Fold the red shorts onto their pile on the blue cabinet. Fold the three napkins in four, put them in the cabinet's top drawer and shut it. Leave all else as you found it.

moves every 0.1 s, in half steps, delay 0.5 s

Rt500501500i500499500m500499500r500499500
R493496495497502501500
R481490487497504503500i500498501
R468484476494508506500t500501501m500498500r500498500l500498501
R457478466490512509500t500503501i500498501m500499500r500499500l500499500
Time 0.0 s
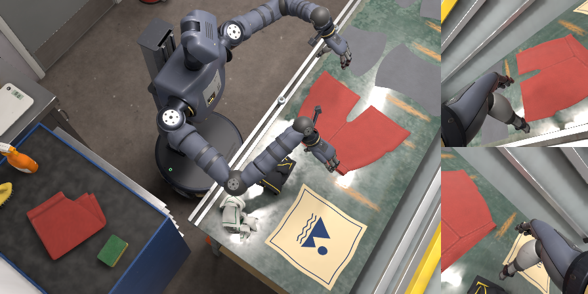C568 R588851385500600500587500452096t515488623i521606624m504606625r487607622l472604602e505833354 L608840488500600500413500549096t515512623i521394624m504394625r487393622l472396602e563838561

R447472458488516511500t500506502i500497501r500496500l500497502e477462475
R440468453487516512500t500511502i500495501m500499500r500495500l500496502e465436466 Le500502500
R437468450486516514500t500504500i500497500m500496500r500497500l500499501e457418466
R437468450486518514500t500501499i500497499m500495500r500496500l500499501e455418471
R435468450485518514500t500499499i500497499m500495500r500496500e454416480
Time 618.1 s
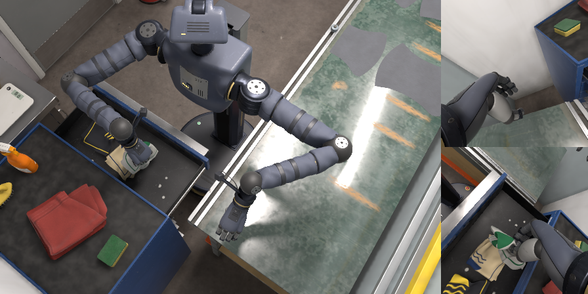C568 R414840388462588527572547449000t515545622i518561625m504558625r487553622l472555609e359802440 L496831315488599496545509589041t515481624i521426626m504425625r487425622l473423609e588792369

hold
hold
hold
hold
hold
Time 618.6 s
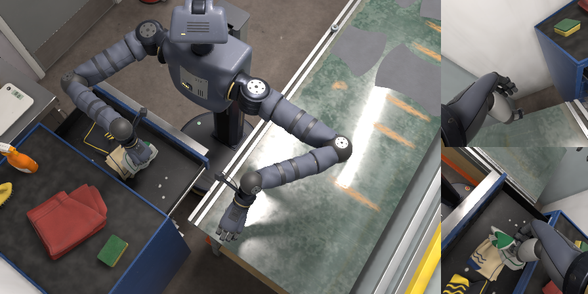C568 R414840388462588527572547449000t515546622i518561625m504558625r487553622l472555609e359802440 L496831315488599496545509589041t515481624i521426626m504425625r487425622l473423609e588792369

hold
hold
hold
hold
hold
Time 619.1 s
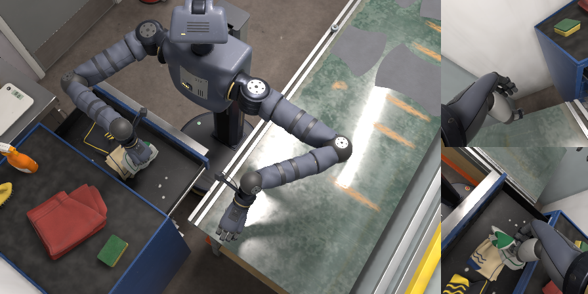C568 R414840388462588527572547449000t515546622i518561625m504558625r487553622l472555609e359802440 L496831315488599496545509589041t515481624i521426626m504425625r487425622l473423609e588792369

hold
hold
hold
hold
hold
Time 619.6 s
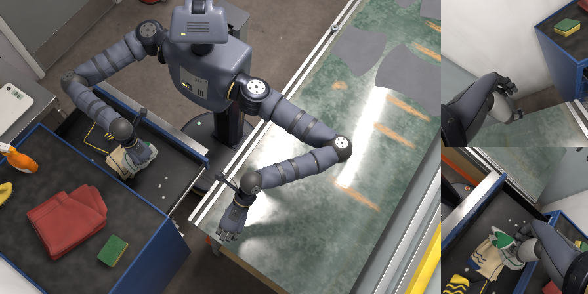C568 R414840388462588527572547449000t515546622i518561625m504558625r487553622l472555609e359802440 L496831315488599496545509589041t515481624i521426626m504425625r487425622l473423609e588792369

hold
hold
hold
hold
hold
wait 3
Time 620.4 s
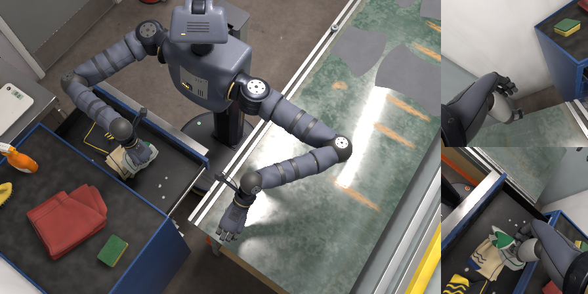C568 R414840388462588527572547449000t515546622i518561625m504558625r487553622l472555609e359802440 L496831315488599496545509589041t515481624i521426626m504425625r487425622l473423609e588792369

hold
hold
hold
hold
hold
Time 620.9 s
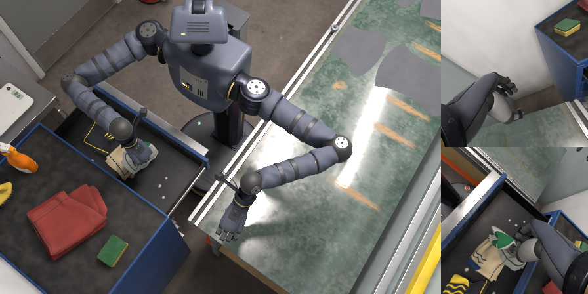C568 R414840388462588527572547449000t515546622i518561625m504558625r487553622l472555609e359802440 L496831315488599496545509589041t515481624i521426626m504425625r487425622l473423609e588792369

hold
hold
hold
hold
hold
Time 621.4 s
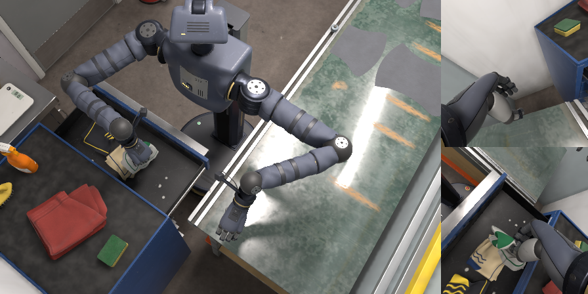C568 R414840388462588527572547449000t515546622i518561625m504558625r487553622l472555609e359802440 L496831315488599496545509589041t515481624i521426626m504425625r487425622l473423609e588792369

hold
hold
hold
hold
hold
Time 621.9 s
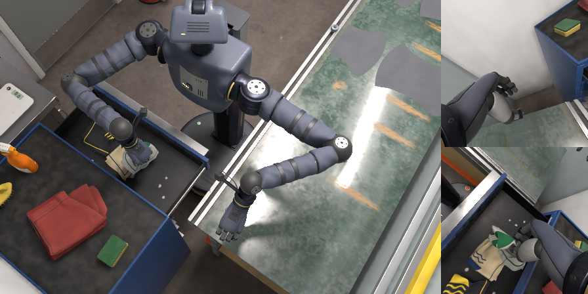C568 R414840388462588527572547449000t515546622i518561625m504558625r487553622l472555609e359802440 L496831315488599496545509589041t515481624i521426626m504425625r487425622l473423609e588792369

hold
hold
hold
hold
hold
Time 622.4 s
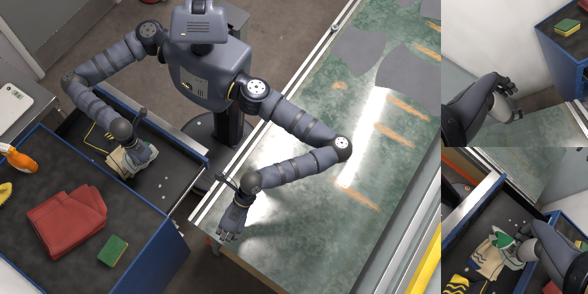C568 R414840388462588527572547449000t515546622i518561625m504558625r487553622l472555609e359802440 L496831315488599496545509589041t515481624i521426626m504425625r487425622l473423609e588792369

hold
hold
hold
hold
hold
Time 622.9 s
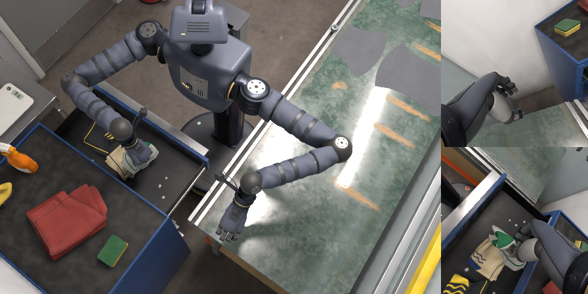C568 R414840388462588527572547449000t515546622i518561625m504558625r487553622l472555609e359802440 L496831315488599496545509589041t515481624i521426626m504425625r487425622l473423609e588792369

hold
hold
hold
hold
hold
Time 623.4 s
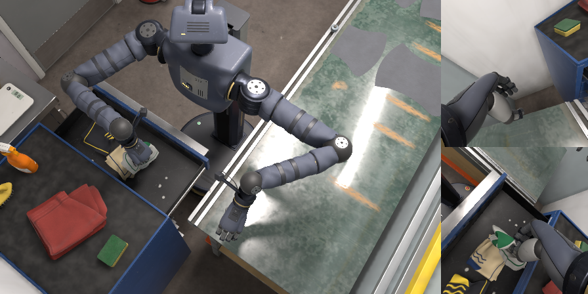C568 R414840388462588527572547449000t515546622i518561625m504558625r487553622l472555609e359802440 L496831315488599496545509589041t515481624i521426626m504425625r487425622l473423609e588792369

hold
hold
hold
hold
hold
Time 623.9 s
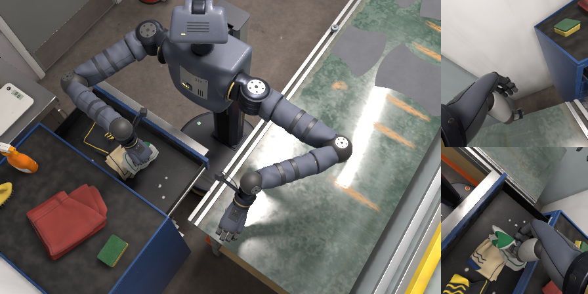C568 R414840388462588527572547449000t515546622i518561625m504558625r487553622l472555609e359802440 L496831315488599496545509589041t515481624i521426626m504425625r487425622l473423609e588792369

hold
hold
hold
hold
hold
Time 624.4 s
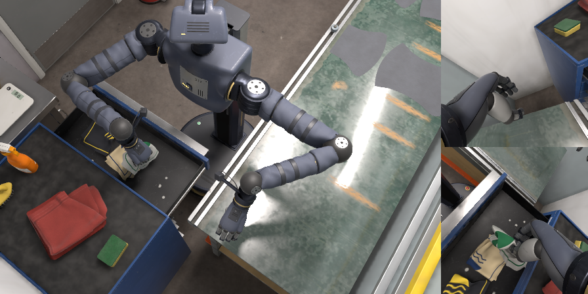C568 R414840388462588527572547449000t515546622i518561625m504558625r487553622l472555609e359802440 L496831315488599496545509589041t515481624i521426626m504425625r487425622l473423609e588792369

R499500502
R492502506501500503500
R485508512
R480514514503500503500
R478520515504502506500
R485528512504500506500
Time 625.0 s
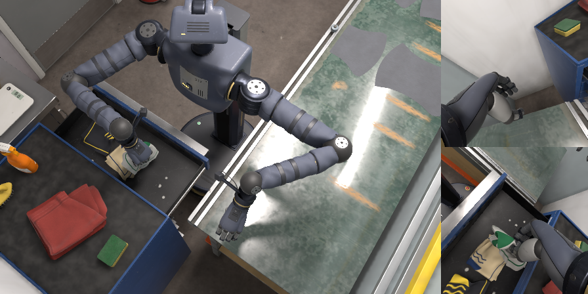C568 R414840388462588527572547449000t515546622i518561625m504558625r487553622l472555609e359802440 L496831315488599496545509589041t515481624i521426626m504425625r487425622l473423609e588792369

R494534504504500506500
R505536498504500506500
R514536490502500505500
R522534485501500503500
R526528481
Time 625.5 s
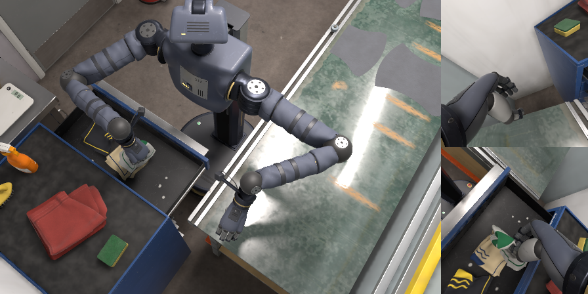C568 R411842391460587528571549450000t515546622i518561625m504558625r487553622l472555609e357803443 L496831316488599496545509589041t515481624i521426626m504425625r487425622l473423609e588792369

R529524478
R531522479499500497500
R531522479497500497500
R531520479497500497500
R528520480495500496500
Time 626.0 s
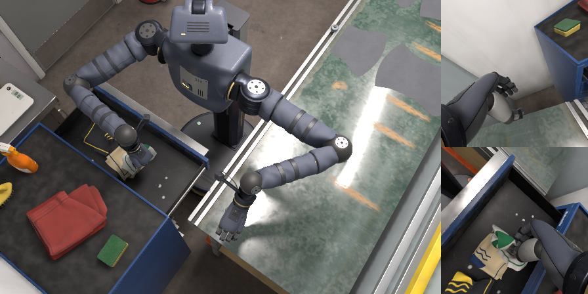C568 R412852390456584532568554451000t515546622i518561625m504558625r487553622l472555609e360807440 L496831315488599496545509589041t515481624i521426626m504425625r487425622l473423609e588792369

R528522480496500494500e513510488
R528526482496500494500
R525526483494500494500
R525528483494500492500
R523528483494500492500
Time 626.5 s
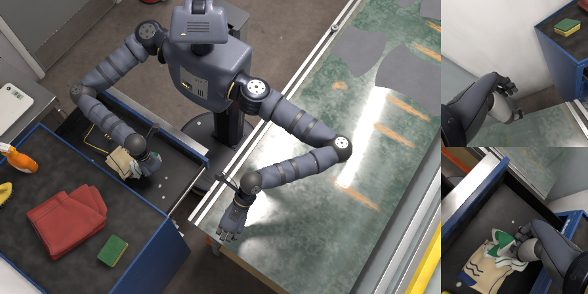C568 R420858384457585531569553451000t515546622i518561625m504558625r487553622l472555609e365811433 L496831315488599496545509589041t515481624i521426626m504425625r487425622l473423609e588792369

R523530483494500492500
R523530483494500494500
R524530485494500494500
R522528485494500494500
R522526485494500492500
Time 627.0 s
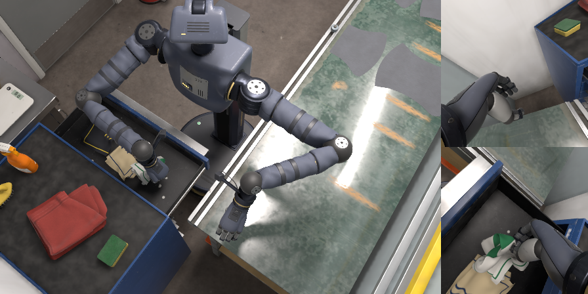C568 R427865379462589527572546448000t515546622i518561625m504558625r487553622l472555609e369815430 L496831315488599496545509589041t515481624i521426626m504425625r487425622l473423609e588792369

R520522486494500492500
R514518490494500494500
R511512493496500494500
hold
R501502498
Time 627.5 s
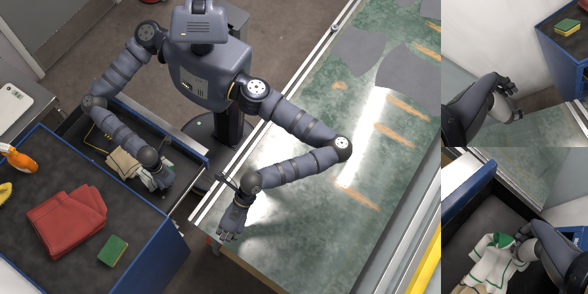C568 R434874374468592523575539446000t515546622i518561625m504558625r487553622l472555609e373821429 L496832315488599496545509589041t515481624i521426626m504425625r487425622l473423609e588792369

hold
R500500500
hold
hold
R500500500497500497500
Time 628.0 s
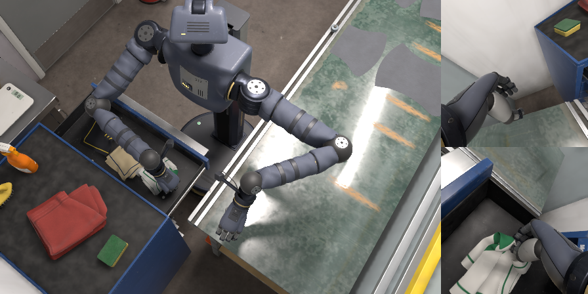C568 R438878371474594519577533445000t515546622i518561625m504558625r487553622l472555609e375825429 L496831315488599496545509589041t515481624i521426626m504425625r487425622l473423609e588792369

R503500499496500494500
R503498497494500492500
R505498498493500491500
R505500498491500488500
R508500496490500486500
R506500496490500486500
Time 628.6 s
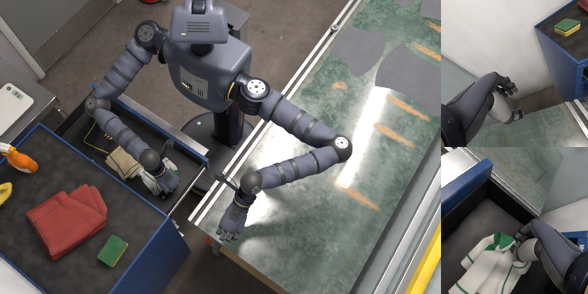C568 R438878371475595518577531444000t515546622i518561625m504558625r487553622l472555609e375825430 L496832315488599496545509589041t515481624i521426626m504425625r487425622l473423609e588792369

R506500496490500486500
R508500496490500486500
R508500496490500486500
R506500496490500486500
R504500495491500488500
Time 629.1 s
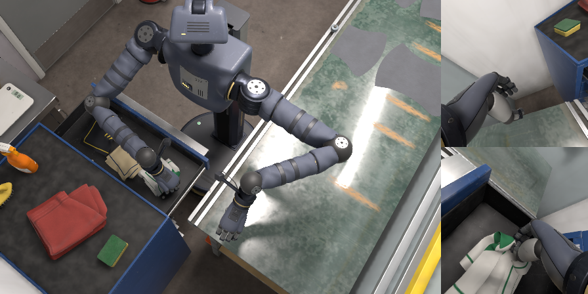C568 R440878369485598511580518443000t515546622i518561626m504558625r487553622l472555609e373828434 L496831315488599496545509589041t515481624i521426626m504425625r487425622l473423609e588792369

R503502497494500492500
R503500499496500494500
hold
R502500501
hold
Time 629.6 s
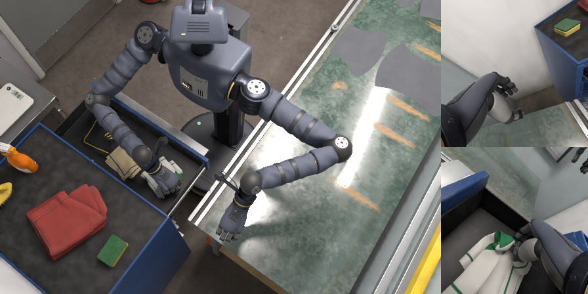C568 R442878368498600501581503442000t515546622i518561626m504558625r487553622l472555609e371832439 L496831315488599496545509589041t515481624i521426626m504425625r487425622l473423609e588792369

hold
R495500502503500503500
R492498506506500508500t503523488i502481493m501491496
R489498507508500513500t502516493i502485495m501493497
R491498507510500514500t502514494i501487495m501494497
R494500504507500509500t500508497i499490497m500495498r500501500l500502500
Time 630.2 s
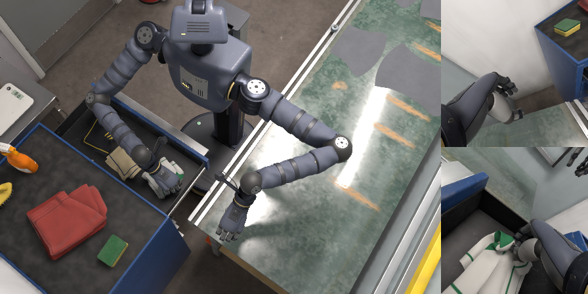C568 R443878367501600499581498442000t515546622i518561626m504558625r487553622l472555609e371833441 L496831315488599496545509589041t515481624i521426626m504425625r487425622l473423609e588792369

Rt499498500i499495498m500499499r500504500l500505500
Rt498490502i500499500m500501500r500506499l500506500
Rt498489502r500506499l500505500
Rt499490502
Rt500493501i500503500m500504500r500505500l500504500
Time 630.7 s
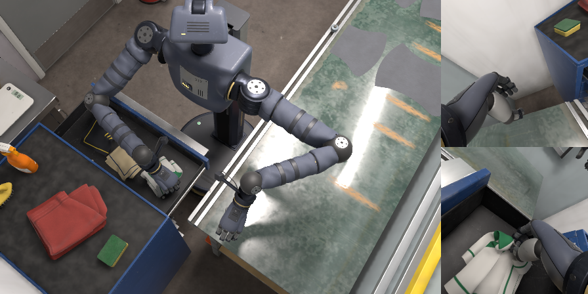C568 R441878369492600505581509442000t517545622i521560626m504558625r487553622l472555609e371831438 L496831315488599496545509589041t515481624i521426626m504425625r487425622l473423609e588792369

hold
R500498500t500499500
Rm500501500
Rt500497500i500504500m500503500r500503500l500504500
hold
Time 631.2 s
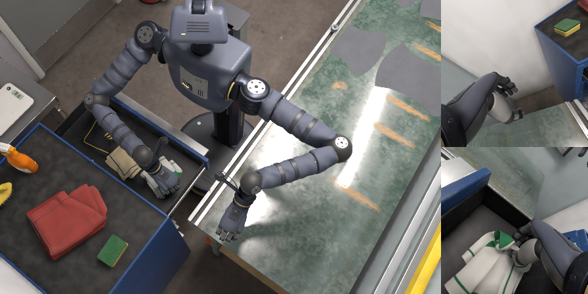C568 R440878369492599506581510442011t515534625i521559626m504559625r487560621l472561609e371830438 L496831315488599496545509589041t515481624i521426626m504425625r487425622l473423609e588792369

R500496500m500503500
R503482499497500497500t500496500i500504500m500504500r500504500l500504500e494490500
R505466498494500492500
R504458499494502492500t500494500i500505500m500505500r500505500l500505500
R502458501496504494500t500497500i500503500m500503500r500503500l500503500
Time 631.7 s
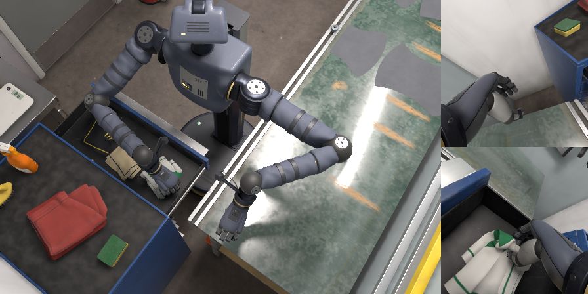C568 R440878369492599506581510442017t515531625i521562625m504563625r487564621l472565609e371830438 L496831315488599496545509589041t515481624i521426626m504425625r487425622l473423609e588792369

R500458500496506494500t500494500i500506500m500506500r500506500l500506500
R498460499496508494500t500497500i500503500m500503500r500503500l500503500
R497462501498514495500t500495500i500504500m500504500r500504500l500504500
R497464503497520497500
R494468506497524497500
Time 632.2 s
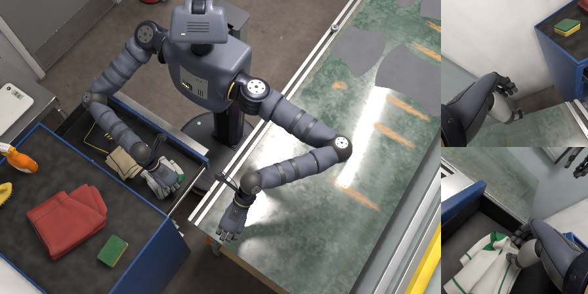C568 R441870369496600502581504441030t515524625i521569625m504569625r487570621l472572609e369828438 L495831315488599496545509589041t515481624i521426626m504425625r487425622l473423609e588792369

R487470508497528497500
R481472512498530499500
R478474514498530499500
R478476514497528497500
R478482514497524497500
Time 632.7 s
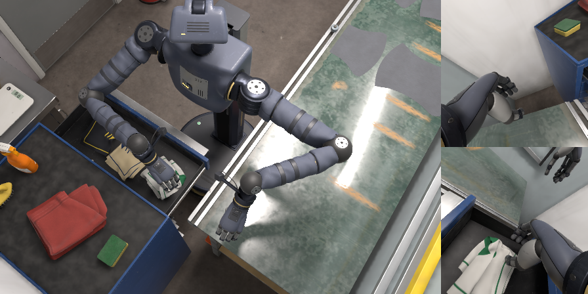C568 R441860369501600499572499431041t515519625i521575625m504575625r487575621l472577609e367826440 L496832315488599496545509589041t515481624i521426626m504425625r487425622l473423609e588792369

R481488512498518499500
R486492510500512500500
R494496506500506500500
hold
R500500500
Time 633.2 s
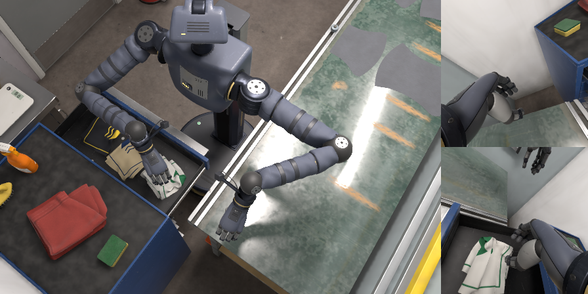C568 R436853372503600496551495414042t515518625i521575625m504575625r487575621l472577609e363825445 L496832315488599496545509589041t515481624i521426626m504425625r487425622l473423609e588792369

hold
Li500499500
Lt500506501i500491500m500496500r500499500
Lt499524500i500472496m500481499r500490500l499495499
Lt500543492i500457489m500466495r500474498l498484497
Lt499546484i500459485m500453485r500456488l497468489
Lt500533482i500470484r500457484l496461479
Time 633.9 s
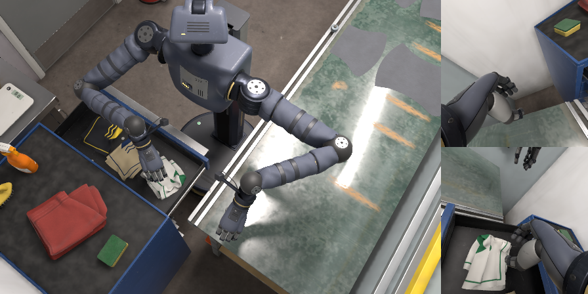C568 R433851374502600495544494410042t515518625i521575625m504575625r487575621l472577609e361825448 L496831315488599496545509589041t515481624i521426626m504425625r487425622l473423609e588792369

Lt498516488i500485490r500471486l499471481
Lt501506494m500491494r500486491
Lt501502498l500493492
Rt500501500i500499500m500499500r500499500l500499500 L499500502r500498499
R497502503 L493500508500502500500
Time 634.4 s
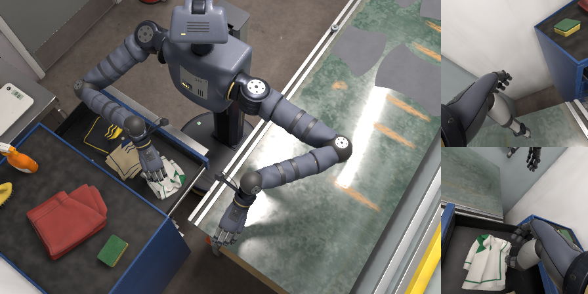C568 R433851374502600495544494410042t515518625i521575625m504575625r487575621l472577609e361825448 L496831315488599496545509589096t515526616i521381614m504384617r487391617l470400604e588792369

R494504506498498499500t500503500m500499500r500498500l500498500 L484500516t500499500r500501501l500499499
R490506511496496499500t501507499i500498500m500499500 L474502527501504498500t500496502i500502501m500501501
R486508516497496497500t500503500i500497500m500497500r500497500l500498500 L466502535501506498500t500498502i500502502m500502502r500502501l501501502
R485508518497496497500t501506499i500496500m500498500l500498500 L458504540502508501500t500497503m500502501r500501501
R483510517494494498500t500501500m500497500r500497500l500497500 L455506543502508501500t500499501i500502502m500503502r500502502l501502503
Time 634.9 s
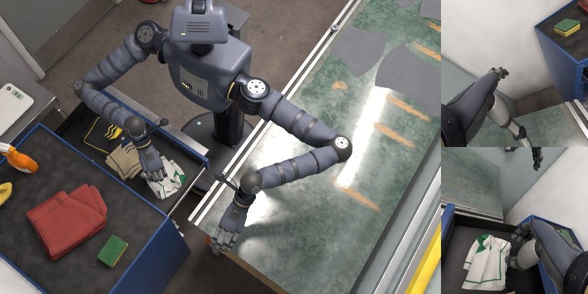C568 R433851374502600495544494410041t515519625i521575625m504575625r487575621l472577609e361825448 L495832316488599496545509589096t515536607i521371607m504370608r487370605l469376584e588792369

R483512517494494498500t500503500m500499500l500497500 L455508543503508499500i500501501m500502501
R485512518495494496500t500509498i500495499m500497499r500496500l500496500 L455508543501510498500t500495503i500503502m500503502r500502502l501502502
R486514516495494496500t500499500i500499500m500499500 L455510543501510498500t500500501i500501500m500499500
R485514514495494496500t500505499i500496499m500498500r500496500l501496500 L457510544503508499500t500497502i500503501m500501500r500502502l500501501
R486514514497494497500t500498501i500499500m500498500 L457510544502508501500t500502500i500501502m500501502
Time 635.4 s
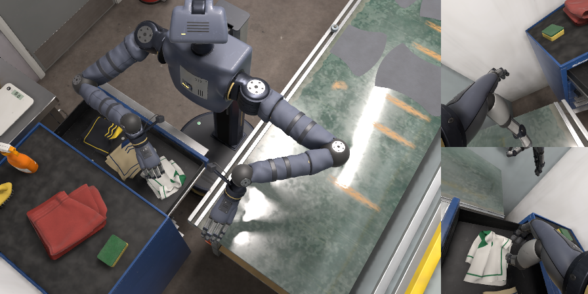C568 R430853377504600492547491412032t515524624i521571625m504572625r487572621l472574609e359826454 L487832324488599498550508586096t515533609i521372609m504372610r487371606l470376585e585791365

R486514514497496497500t500502501i500496500m500496500r500497500l500496500e488494534 L457512544500508500500t500499500i500499500m500501500r500503502l500499500
R486514514494496498500m500496500 L455512543501510498500t500495503i500502501m500502501e457488466
R487514512494494498500t500503500i500497500m500496500r500497500l500497500 L455512543501510498500t500497502i500503502m500503503r500503502l500501500
R489516513497494497500t500501500i500499500m500498500 L455514543499510497500t500499501m500501501
R490516511497496497500t500505499i500498500r500497500l500497500 L455518543499510496500t500503499i500500501m500501502r500502502l500501501
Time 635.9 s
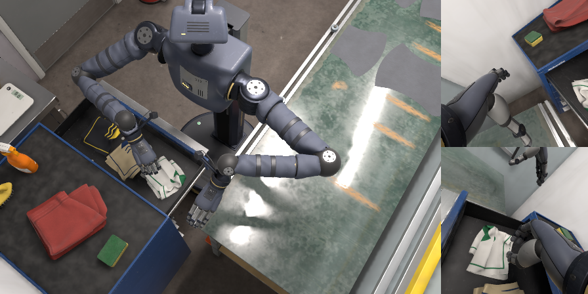C568 R426857381508599488551486415026t515528624i521568625m504570625r487567621l472570609e356827464 L476835335490599500556506582096t515531611i521375610m504373611r487374608l471381590e576790357

R490516511495496496500t500502500m500498500 L455518543499510497500t500501500i500499499l500501501
R490516511495494496500t500503499i500499500m500499500r500497500l500497500 L455520543497510497500t500498501i500501500m500502501r500502502l500502502
R490516511497494497500t500508498i500496499m500497500 L454522545497510497500t500499500i500503502m500503502l500499500
R490518511497494497500t499503500i500496500m500496500r500497500l500497500 L455524543499512497500t500499500i500500501m500501500r500503502l501502502
R490520509495496496500m500496500 L458528542499512497500t500495503i500502501m500501500r500502501e431504480
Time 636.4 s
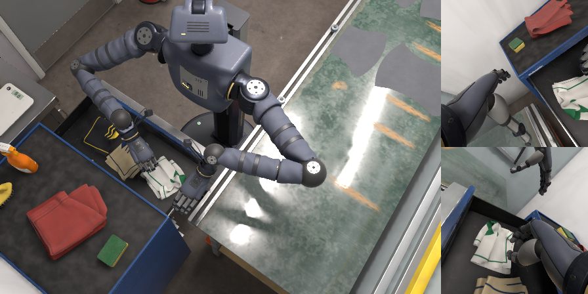C568 R423861385511598484555481419018t515531624i521563625m504564625r487563621l472565609e354826473 L463839348491600500564505577096t515528613i521378613m504376614r488378611l471382590e564789348

R492518510495496496500t500499502i500498501m500496501r500497500l500497500 L458528540499510497500t500499501i500504503m500504503r500502502l501503503
R492516510497494497500t500499500i500501500m499500500 L461528537497510497500l500502502
R493518508497494497500t501506498i500497499m500498499r500495500l500496500 L462532535497510497500t499500500r500502502l500502502
R494518506497496497500t500503500i500497500m500496500r500497500l500496500 L463534533499510497500t500497502i500503502m500503502r500502501
R494518506496496499500r500495500l500495500 L466538530501508496500t500496503i500503502m500503502r500503501l500502502
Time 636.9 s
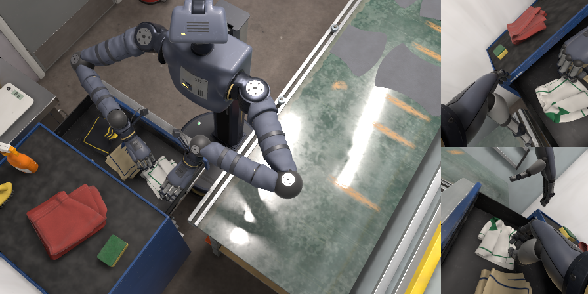C568 R420866387515597481559476423008t515537623i521559625m504561625r487559621l472561609e353826480 L451845360495600499572504570096t515528613i521378614m504378615r488380614l472383592e545791340

R494518506t500501501i500497500m500496500r500496500 L468544529503508497500t500496503i500501501m500500501
R495518507499498497500t500503500i500495500m500495499 L469550527503508499500t500496502i500501501m500501501e452528504
R496516505499498497500t500504500m500496500 L478554520501506498500t500501500i500501501m500501501e463526504
R497516501t500501500i500500499m500499500 L488556511501504498500t500498501
R500514500t501509497i500496498m500498499 L494554504t500492503i500505502m500503501
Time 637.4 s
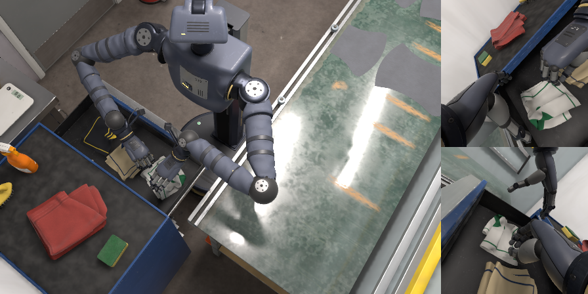C568 R419870389519596478561471426003t515540623i521556625m504558625r487555621l472557610e353826485 L441852369497600498577503563096t515525615i521383617m504383618r488383616l472386595e526794336

R503512499t502517494i499492497m500496498 L500550500t500498501i500501501m500501501
R502508501t502521491i499488496m501494498 L502540501t500492503i500504502m500503501
R500506500t501512496i499492498m500497499 L502530501t500502499i500499500m500501500
Rt501502500i500496499m500499500 L500516500t500503498i500499499m500499499
Rt500500499i500497499m499500500
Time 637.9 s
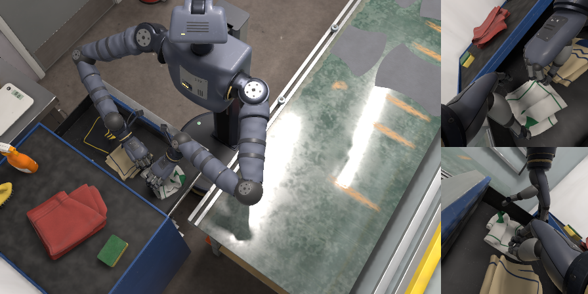C568 R417875391520595477562469428000t515541624i521553625m504552625r487551621l472553609e354827487 L434868375500600500581500558096t515521618i521386619m504385620r488385616l472388596e515802337

Rt500501499m500499500 Lm500498500
hold
hold
R499504502 L500504500
R499508502 L500510500
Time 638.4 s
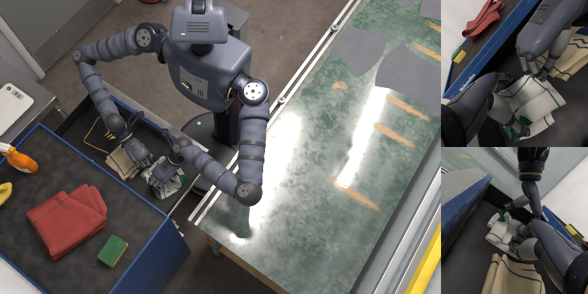C568 R417877390520595477562469428000t515544624i521553626m504550625r487551621l472553609e354827487 L434876375500600500581500558096t515518619i521387620m504387621r488385616l472388596e515809338

R499508502 L501514503
R499508502 L501514503
R499508502 L502514501
R497508501 L500512500
L500508500
R500502500
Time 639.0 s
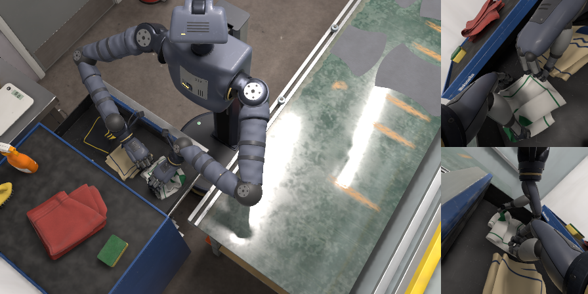C568 R417878391520595477562469428000t515543624i522553626m504550625r487551621l472553609e354828487 L434877375500600500581500558096t515520618i521386619m504385621r488385616l472388596e515810338

hold
hold
hold
L500500500
R501502498 L500502500
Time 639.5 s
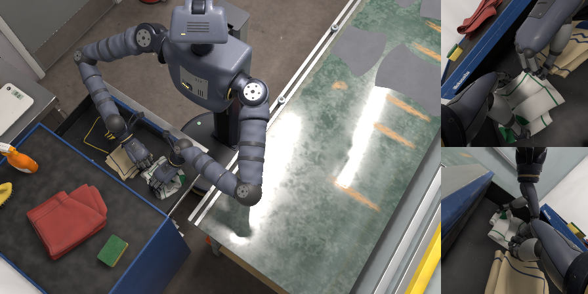C568 R417880391520595477562469428000t515543624i522553626m504550625r487551621l472553609e354828487 L434880375500600500581500558096t515520618i521386619m504385621r488385616l472388596e515812339

hold
L502502501
L500502500
R502502501 L500502500
hold
R500502500 L500502500
Rt500503499
R500502500
